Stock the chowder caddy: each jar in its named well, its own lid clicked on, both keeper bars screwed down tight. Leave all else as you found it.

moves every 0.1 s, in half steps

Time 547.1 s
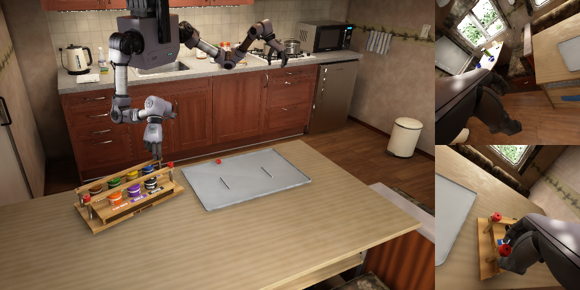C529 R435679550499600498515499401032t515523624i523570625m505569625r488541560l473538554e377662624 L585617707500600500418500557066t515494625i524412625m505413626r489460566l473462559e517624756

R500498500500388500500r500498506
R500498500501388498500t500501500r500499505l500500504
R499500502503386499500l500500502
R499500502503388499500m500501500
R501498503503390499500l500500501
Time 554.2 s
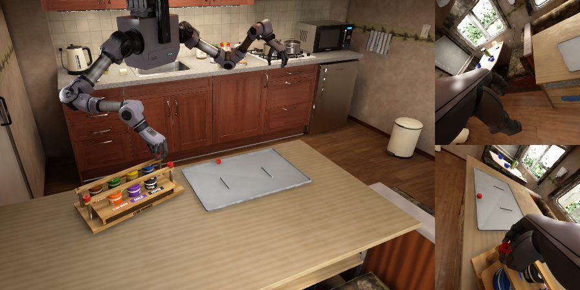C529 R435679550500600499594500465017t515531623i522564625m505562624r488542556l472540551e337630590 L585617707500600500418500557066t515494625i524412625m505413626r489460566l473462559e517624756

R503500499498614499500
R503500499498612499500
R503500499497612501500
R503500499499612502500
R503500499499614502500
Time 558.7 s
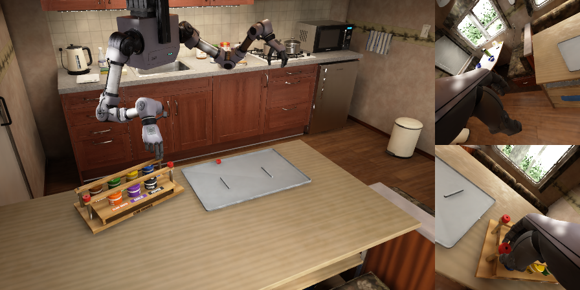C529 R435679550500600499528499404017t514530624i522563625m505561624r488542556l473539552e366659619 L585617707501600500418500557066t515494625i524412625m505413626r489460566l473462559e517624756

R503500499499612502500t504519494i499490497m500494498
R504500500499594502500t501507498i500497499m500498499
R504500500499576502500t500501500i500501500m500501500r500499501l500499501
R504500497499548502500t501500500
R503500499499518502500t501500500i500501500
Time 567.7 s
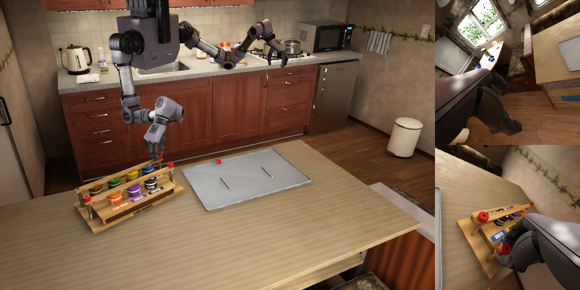C529 R435680550500600499456499410022t513527624i522564625m505563625r488542557l472539552e391663626 L585617707501600500418500557066t515494625i524412625m505413626r489460566l473462559e517624756

R503500499501502503500t501500500i500501500
R501500498499466502500i500501500m500500499
R498500499500436500500t501497500i500505500m500504500
R498500499500410500500t501496499m500507500r500498504l500499503
R498500499500394500500m500506501r500499505l500499505
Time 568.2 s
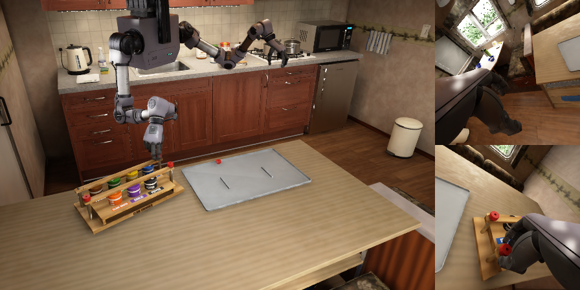C529 R435680550499600499493499400028t515525624i522568625m505566624r488542557l473539553e381663625 L585617707500600500418500557066t515494625i524412625m505413626r489460566l473462559e517624756

R500500500500390500500t500499500r500499505
R499500502501388498500r500500505l500499504
R499498502501386498500r500499504l500499503
R499498502503388499500
R502500501503390499500r500500502
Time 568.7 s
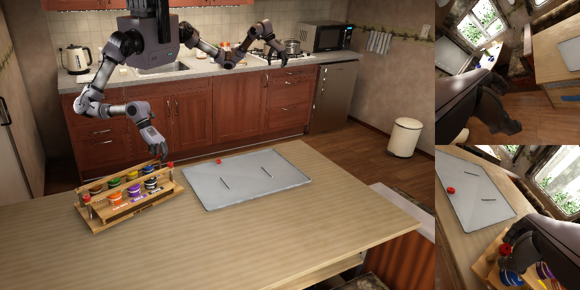C529 R435680550499600498580499440031t515523624i523570625m505570625r489540565l473537559e344643601 L585617707500600500418500557066t515494625i524412625m505413626r489460566l473462559e517624756

R500500500503390499500
R498500499503394499500
R499498497503398499500
R499498497503394499500
R502498501504392497500
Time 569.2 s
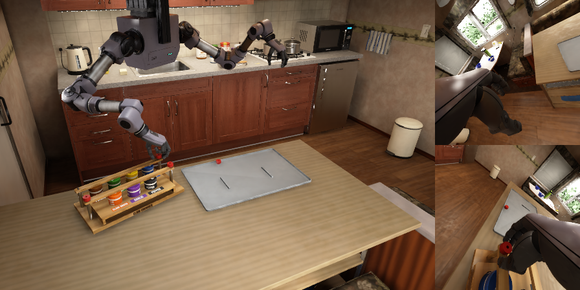C529 R435680550500600498596501529031t515524624i523570625m505570625r489540566l473537559e342625581 L585617707500600500418500557066t515494625i524412625m505413626r489460566l473462559e517624756

R502498501504388497500
R504498502503392499500t500502500i500498500m500498500
R504498502502406501500t500506500i500495500m500495500
R502498501501430503500t500505500i499492500
R500498500501458503500t500505500i500496500m500495500
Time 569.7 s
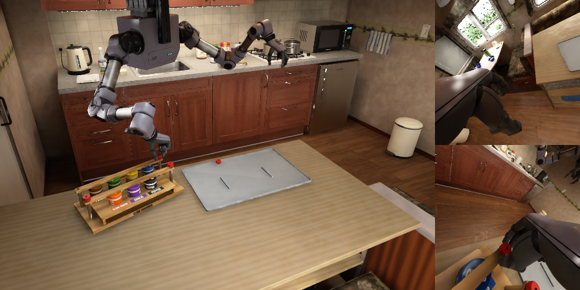C529 R436680550502600500539499592023t515527625i522565626m505565625r489540566l473537559e369638580 L585617707501600500418500557066t515494625i524412625m505413626r489460566l473462559e517624756

R500500500501482503500t500499500i500501500m500495500
Ri500501500
Rt501509498i499494499m500498499r500500499
Rt502520494i499488497m500493496r500500497l500500498
hold
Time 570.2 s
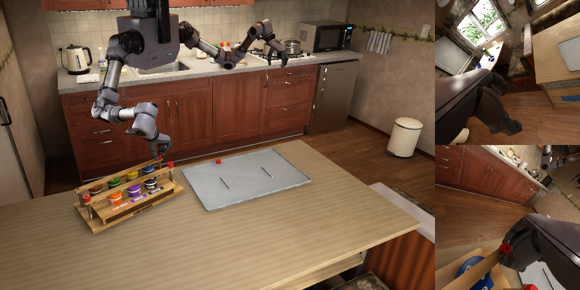C529 R436680550501600501535499594019t515529624i522564625m505562625r489540564l473537558e373640581 L585617707500600500418500557066t515494625i524412625m505413626r489460566l473462559e517624756

Rt502521493i499489496m500492496r500500497l500500497
Rm500492496r500500497
R500498500500514500500i499489496l500500498
R500498500500536500500m500492497r500500497l500500498
R498500499500562500500t504521493r500501497l500500498
R498500499500580500500t504523492i499488496m500491496l500501498
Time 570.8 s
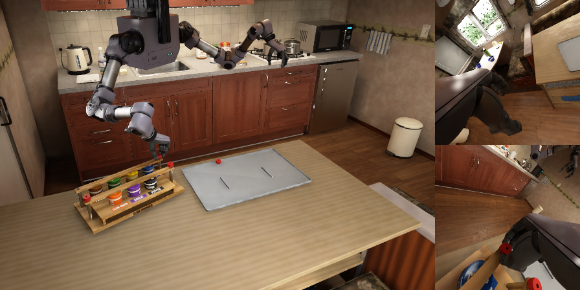C529 R436680550501600500555499583018t514530624i522564625m505562624r489541559l473537555e364637580 L585617707500600500418500557066t515494625i524412625m505413626r489460566l473462559e517624756

R497498501500592500500t504525490i499486495m500489495r500501497l500501498
R500500500498592499500t504528489i499484495m500488495l500501498
R500500500499584497500r500501498l500501498
R500498500499568497500t505528489
R500498500499544497500r500501499l500501499
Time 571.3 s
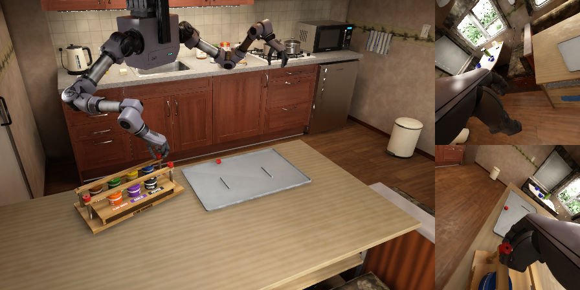C529 R435680550500600500596500530018t514531624i522564625m505562624r488542556l473539552e342624581 L585617707500600500418500557066t515494625i524412625m505413626r489460566l473462559e517624756

R502500501t505527490l500501499
Rt505525490i499485495m500489495l500501499
R502500501500500500500t506526490
Rt506526490i499486495
hold
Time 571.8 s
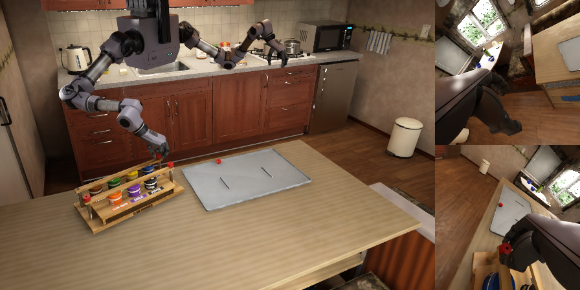C529 R435680550501600499599499517018t514530624i522563625m505562624r488543556l472540551e340623582 L585617707500600500418500557066t515494625i524412625m505413626r489460566l473462559e517624756

R500500500500502500500
R500500500500532500500t506531487i499483494m500488494
R500500500500570500500
R500500500500568500500
R498498499
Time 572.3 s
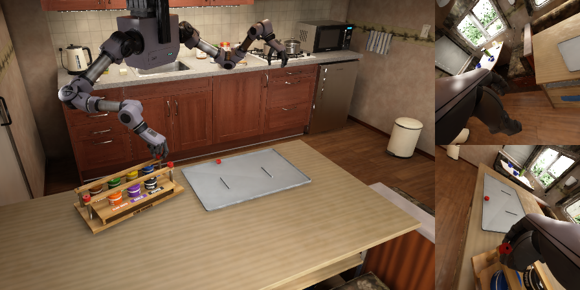C529 R435680550501600499599499483018t513530624i522563625m505562624r488543556l472540550e337626586 L585617707500600500418500557066t515494625i524412625m505413626r489460566l473462559e517624756

R498500499498510499500t508531487m500487494
hold
hold
hold
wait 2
R497500496
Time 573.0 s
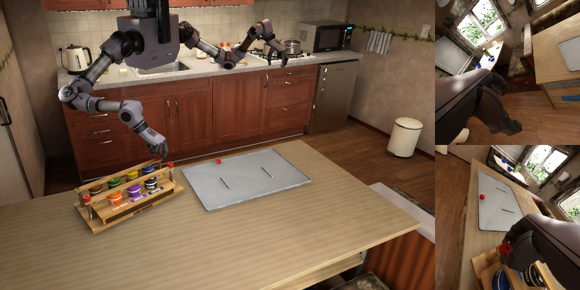C529 R435680550501600499598499479018t513531624i522563625m505562624r488543556l472540550e336626587 L585617707500600500418500557066t515494625i524412625m505413626r489460566l473462559e517624756

hold
hold
R498502499500540500500t508531487i498481493
R498500499500574500500
R498500499500562500500
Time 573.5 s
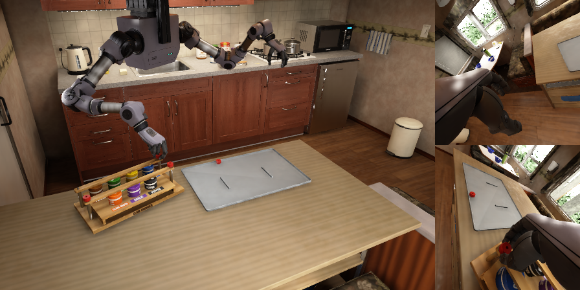C529 R435680550501600499590499457018t514531624i522564625m505562624r488543556l472540550e337633593 L585617707500600500418500557066t515494625i524412625m505413626r489460566l473462559e517624756

hold
R497500496499506502500
hold
hold
R497500496500520500500
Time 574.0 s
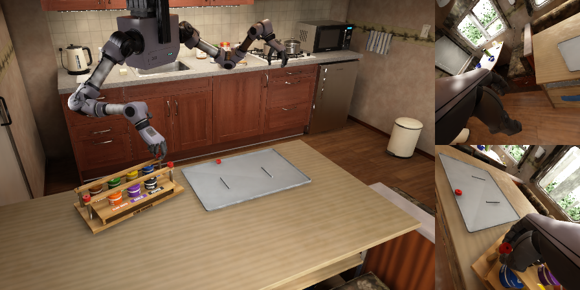C529 R435680550501600499584499446018t514531624i522564625m505563624r488543556l472540550e340638597 L585617707500600500418500557066t515494625i524412625m505413626r489460566l473462559e517624756

R497500496500536500500t509531487
R497500496499530502500
hold
R495500496499504502500
hold
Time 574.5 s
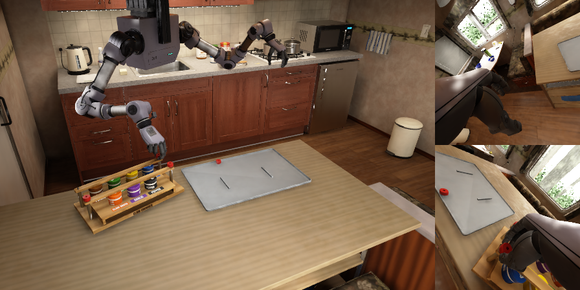C529 R435680550501600499574499433017t515531624i522563625m505563624r488543556l472540550e344645603 L585617707501600500418500557066t515494625i524412625m505413626r489460566l473462559e517624756

hold
R495500496499530502500
R495500496499554502500
R498500499499546502500
R496500498499520502500
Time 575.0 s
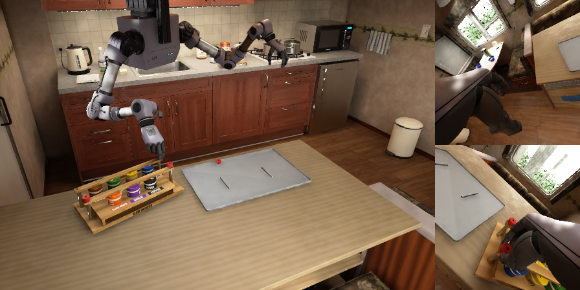C529 R435680550500600499555499416017t514531624i522563625m505563624r488543556l472540550e353653612 L585617707501600500418500557066t515494625i524412625m505413626r489460566l473462559e517624756

hold
hold
hold
R499500497500520500500
R499500497500536500500
R498500499500532500500
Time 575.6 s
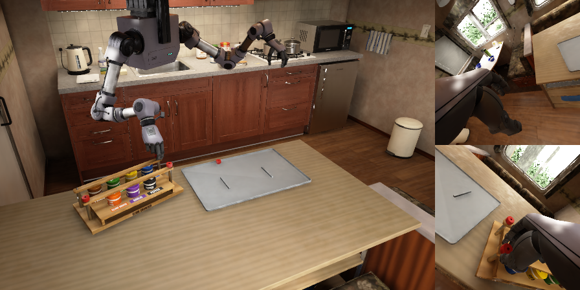C529 R435680550500600499544499410017t513531624i522562625m505563624r488543556l472540550e358656616 L585617707500600500418500557066t515494625i524412625m505413626r489460566l473462559e517624756

R498500499499514502500
Rt512531486
hold
hold
R498500499500520500500
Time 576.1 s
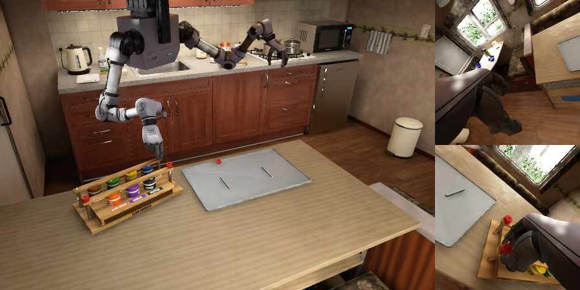C529 R435680550500600499539499408017t513531624i522562625m505563625r488543556l472540550e361658617 L585617707500600500418500557066t515494625i524412625m505413626r489460566l473462559e517624756

R498500499500536500500
R500500500500532500500
hold
hold
Rt513532486m500486494
hold
